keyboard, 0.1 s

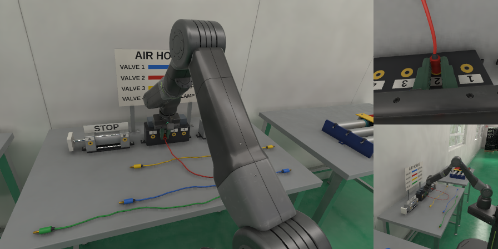R -64 516 834, -8 96 25, -95 0 -32, 15. Base. Camera 1423, 4 47 88, 100 -7 0

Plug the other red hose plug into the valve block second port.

> z17
